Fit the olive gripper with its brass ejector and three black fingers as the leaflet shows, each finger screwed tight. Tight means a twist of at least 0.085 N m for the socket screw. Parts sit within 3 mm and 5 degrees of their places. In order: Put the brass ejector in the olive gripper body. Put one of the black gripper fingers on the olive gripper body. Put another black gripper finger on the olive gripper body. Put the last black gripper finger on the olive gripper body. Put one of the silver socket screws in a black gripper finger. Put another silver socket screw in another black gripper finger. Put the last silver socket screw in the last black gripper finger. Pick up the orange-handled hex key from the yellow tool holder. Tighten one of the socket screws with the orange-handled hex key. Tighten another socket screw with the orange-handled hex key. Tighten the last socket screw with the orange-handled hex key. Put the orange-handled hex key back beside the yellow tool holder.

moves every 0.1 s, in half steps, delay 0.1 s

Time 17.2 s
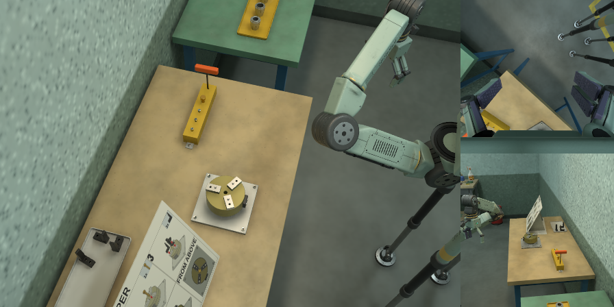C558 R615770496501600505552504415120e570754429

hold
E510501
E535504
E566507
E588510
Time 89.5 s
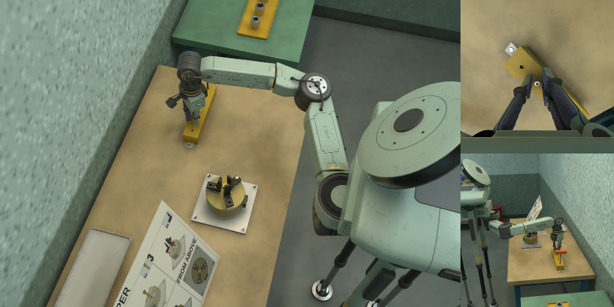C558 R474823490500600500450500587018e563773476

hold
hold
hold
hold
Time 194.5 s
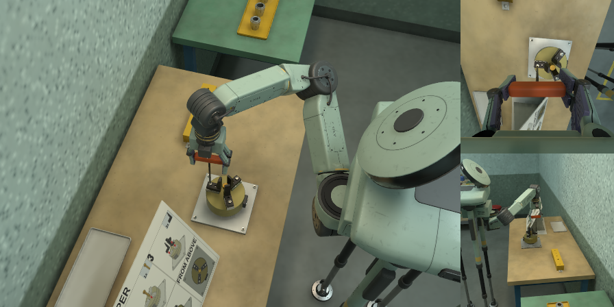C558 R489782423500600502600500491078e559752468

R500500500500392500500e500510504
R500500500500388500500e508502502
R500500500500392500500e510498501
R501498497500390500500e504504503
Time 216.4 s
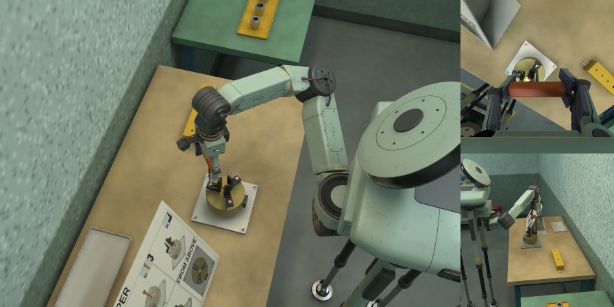C558 R489783422496600498453500588078e560756470

R502500499500390500500e494504501
R500500500500390500500e496496497
R500500500500392500500e496496497
R500500500500388500500e492500498
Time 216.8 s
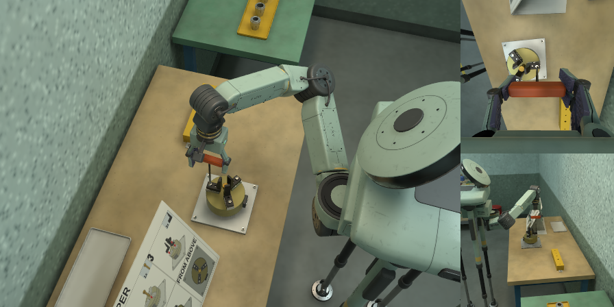C558 R489783422499600496401500516078e560757470

R502500499500390500500e490502499
R502500499500392500500e494496497
R500500500500390500500e495490496
R501500502500388500500e492496498
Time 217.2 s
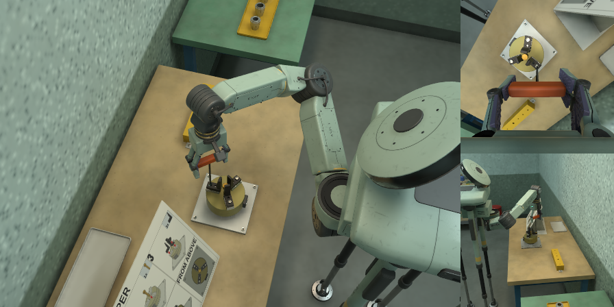C558 R489783422502600496415500447078e558757470

R501500502501390502500e490500499
R500500500501392502500e497492495
R500500500500420500500e495494496
R500500500500446500500
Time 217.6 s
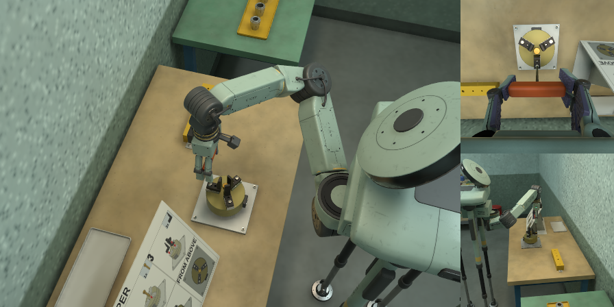C558 R489783422504600499478500402078e557756469

R498500501500472500500
R500504500
R500508500
R500510500500500500500
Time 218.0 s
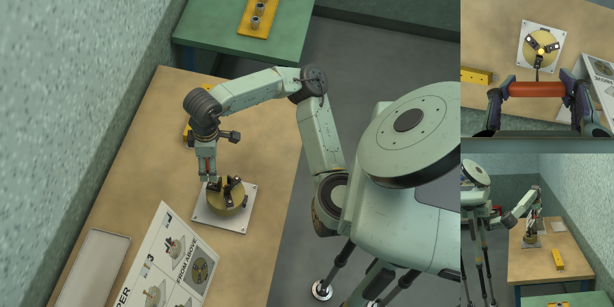C558 R489784422504600499496500400078e555757470

hold
hold
hold
R500500500500544500500
R500500500500588500500e538454486
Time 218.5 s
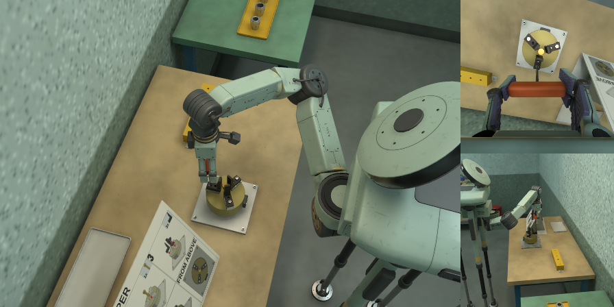C558 R489785422505600499496500400078e555758470

R500500500501606502500
R499500498501604502500e533462486
R499500498500604500500e519482494
R500500500500604500500e512498500
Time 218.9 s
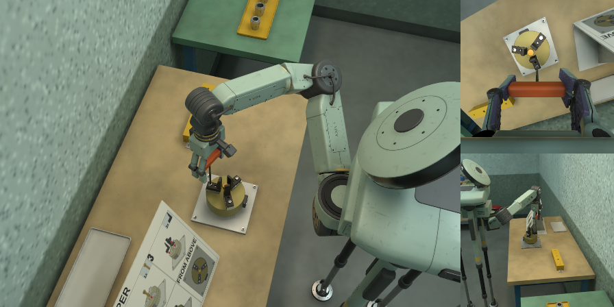C558 R489785422503600497431500427078e563749467

R500500500500604500500e506506503
R498500501500606500500e505506504
R498500501500608500500e507500501
R500500500500606500500e509498500
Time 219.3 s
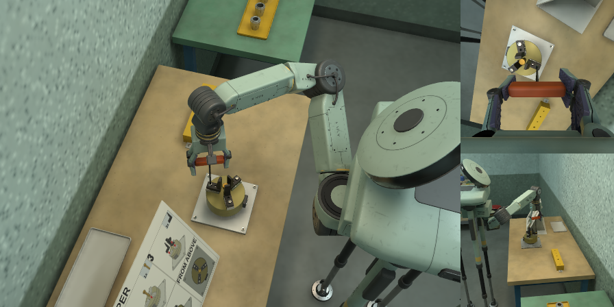C558 R489785422500600496400500498078e565749467

R500500500501608502500e507500501
R500500500501606502500e503502501
R498500501500608500500e504496498
R498500501500606500500e503492496
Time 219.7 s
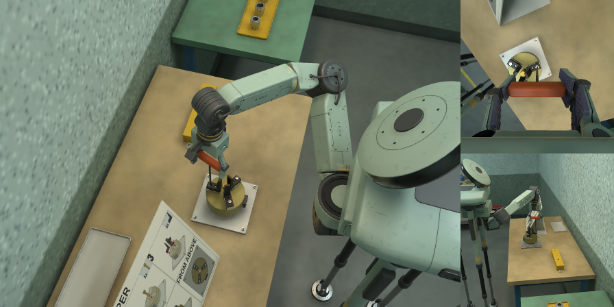C558 R489785422497600497429500570078e566749467

R498500501500608500500e499498498
R498500501500608500500e492506502
R498500501500608500500e491504500
R500500500501608502500e496496497
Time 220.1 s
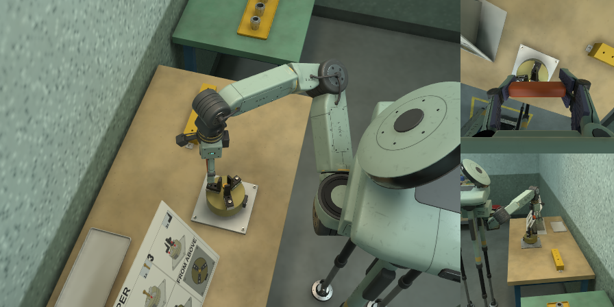C558 R489785422496600500499500600078e566748467

R500500500501606502500e498494496
R500500500500608500500e492496498
R498500501500606500500e490500499
R500500500500606500500e494496497
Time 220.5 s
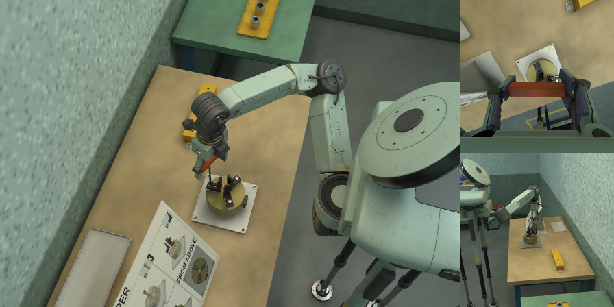C558 R489785423497600503572500570078e565748467

R500500500501606502500e494496497
R500500500501608502500e493500499
R501500502500606500500e498492496
R501500502498602501500e500492496
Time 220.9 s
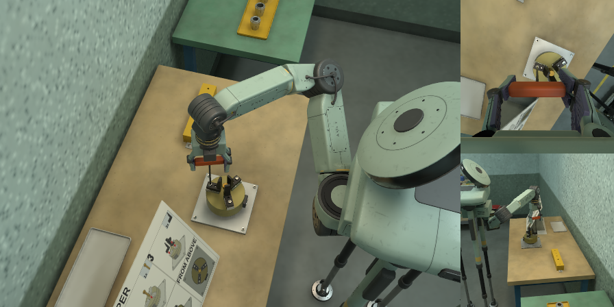C558 R489785422500600505600500499078e563747466

R500500500500568500500
R500500500500528500500
hold
hold
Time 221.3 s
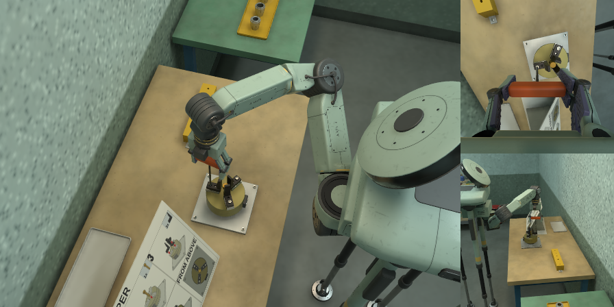C558 R489785423502600504589500454078e563746465

R498494501500496500500
R499486503500486500500e490508503
R498474508500472500500
R494464519501466502500
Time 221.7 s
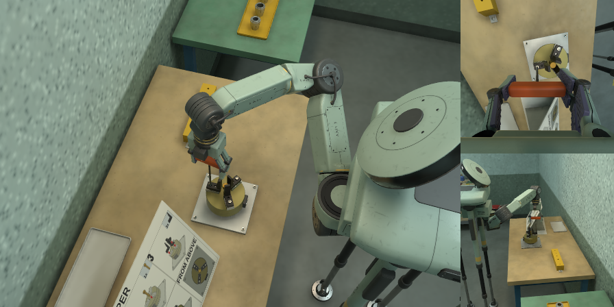C558 R489785423503600503591499458078e562747466

R486478549501478502500
R476490581
R481500602
R488508607502500499500
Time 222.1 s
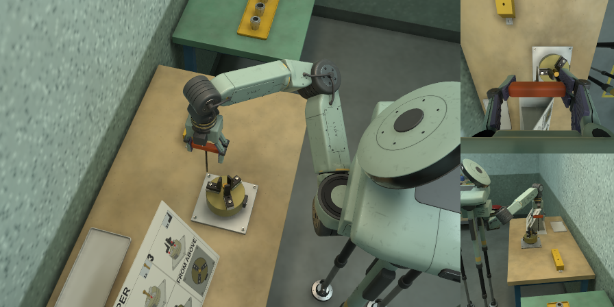C558 R486779433501600504596500473078e562750467

R495514608e516530516
R498520608e525516509
R501522609e530500502
R501520611e523504504
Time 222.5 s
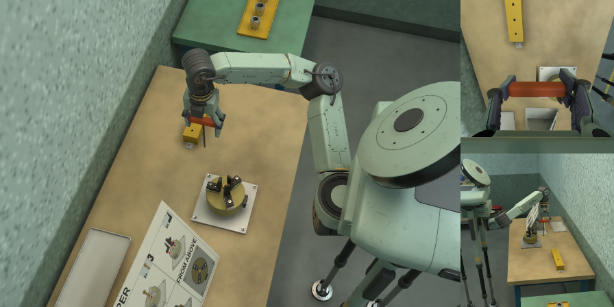C558 R484782456502600504596499473078e566754470

R500518607
R501522609
R501522606
R501520609
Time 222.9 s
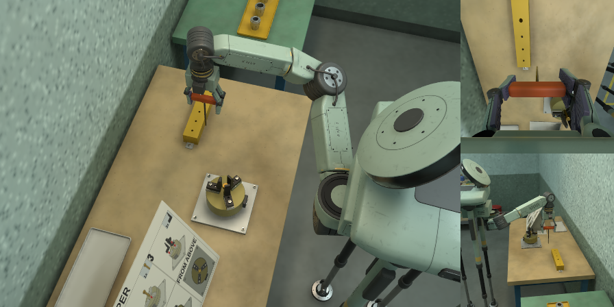C558 R485786479502600504596499473078e568757471

R500520607
R500522607
R500522607
R500520605
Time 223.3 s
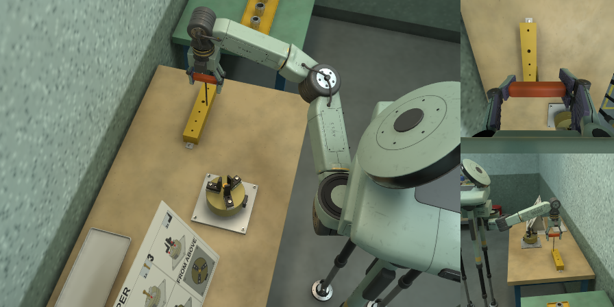C558 R485791503502600503596499473078e564760472

R500522596
R498524579
R498526551
R497522524
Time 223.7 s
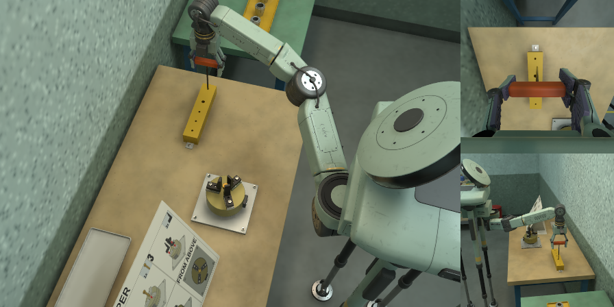C558 R485796524502600503596499473078e554763472

R499512510
hold
R500500500
hold
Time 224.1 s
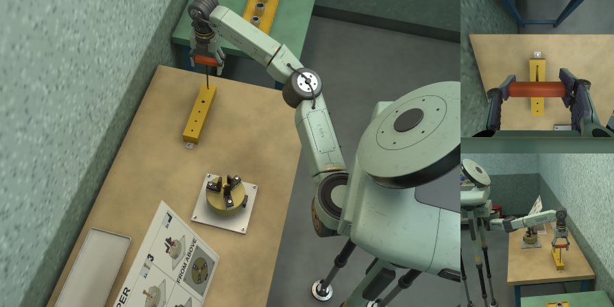C558 R485798526502600505596500473078e554764472

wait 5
R500502500
R500506500
R500510500
R500510500
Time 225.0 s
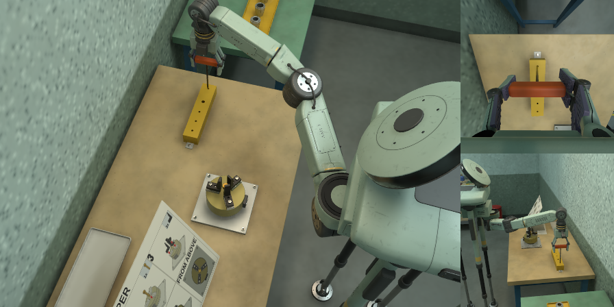C558 R485799526502600505596500473078e554764472

R500508500
R500506500
R500504500
hold
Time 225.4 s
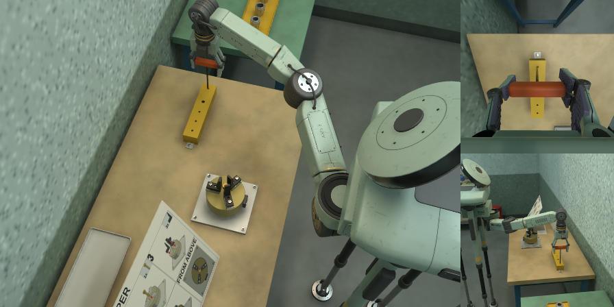C558 R485801526502600505596500473078e555765473

hold
R500510500
R500520500
R500528500
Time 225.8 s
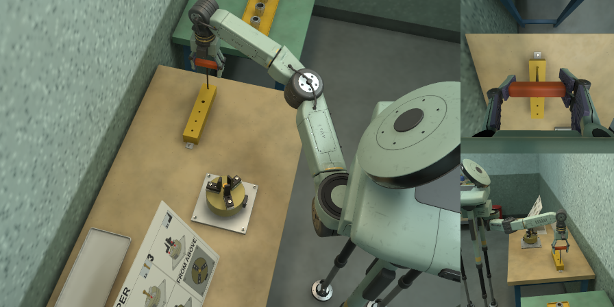C558 R485802526502600505596500473078e555766473

R500530500
R500528500
R500520500
R500510500
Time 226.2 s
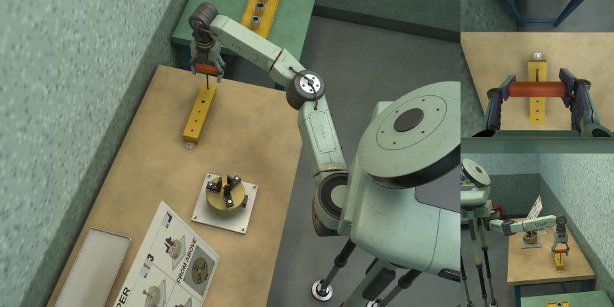C558 R485809526502600504596500473078e557769474

hold
hold
R500500500500500500522
hold
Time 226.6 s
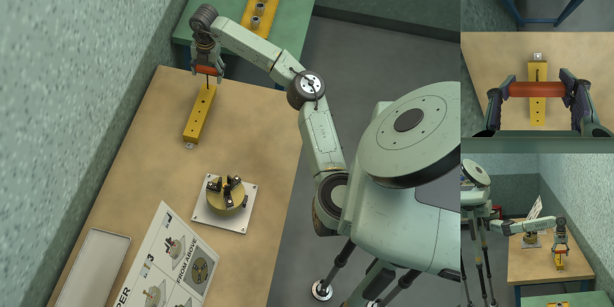C558 R485809526502600505596500473078e557769474

hold
hold
hold
hold
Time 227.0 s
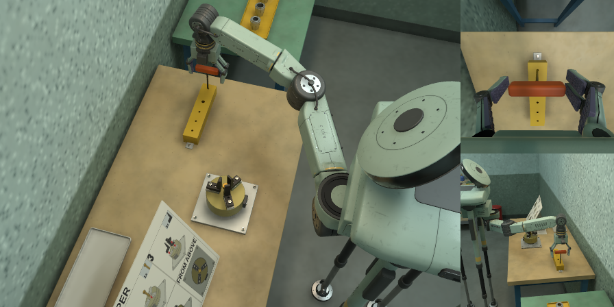C558 R485809526502600505596500473100e557769474

hold
hold
R500484500
R500464500
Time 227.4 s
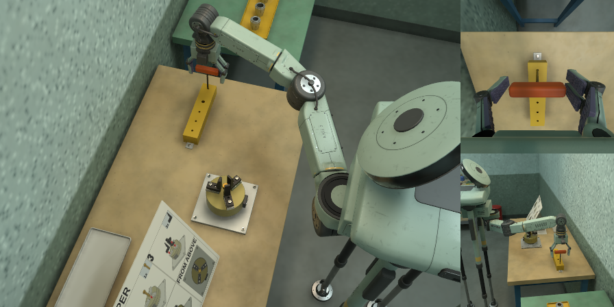C558 R485809526502600505596500473100e557769474

R500442500
R503434494
R518438470
R536454446
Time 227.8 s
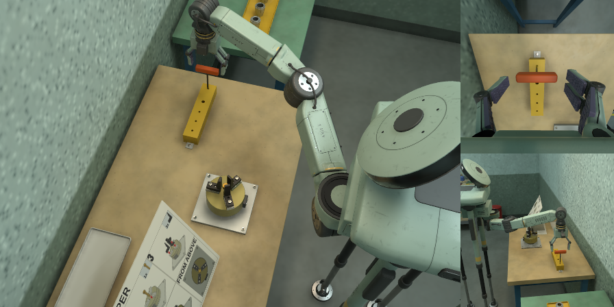C558 R486797525501600504596500473100e555764472

R551470426
R556482415e594498505
R554488416
R548492426e571488493
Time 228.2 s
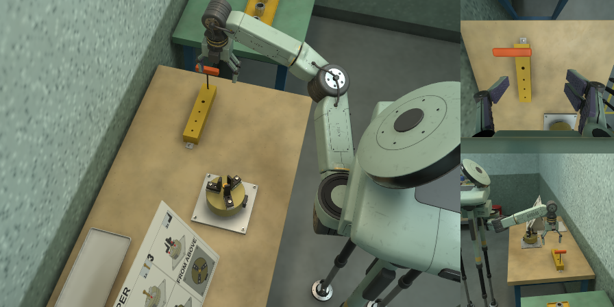C558 R496791508501600506596500473100e571760473

R534494449e551480488
R521496468e530478488
R510500485
hold
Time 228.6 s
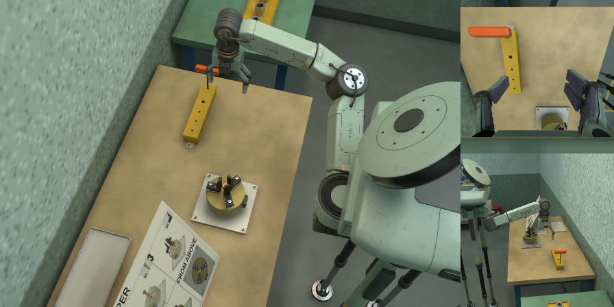C558 R503789499501600505596500473100e583757471

hold
hold
hold
hold
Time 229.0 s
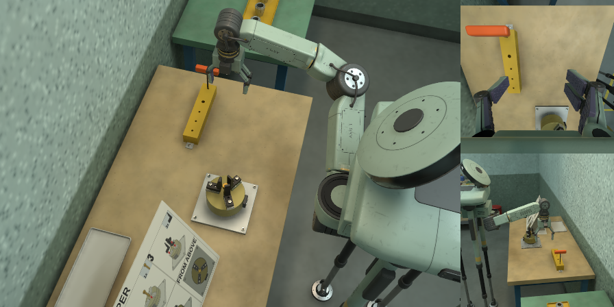C558 R503789499502600505596500473100e584757470

hold
hold
hold
hold
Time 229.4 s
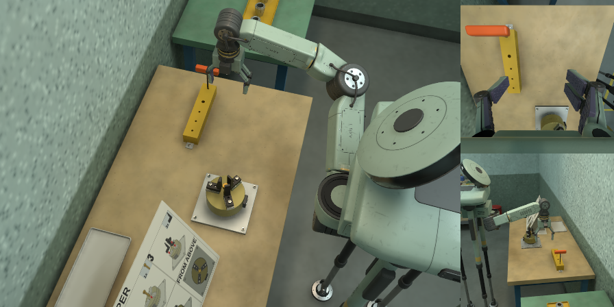C558 R503790499502600505596500473100e584757471

hold
hold
hold
hold
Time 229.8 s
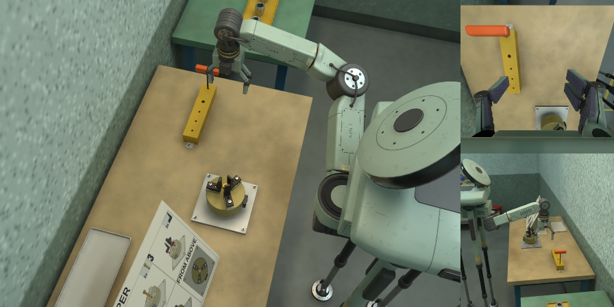C558 R503790499502600505596500473100e584757471

done
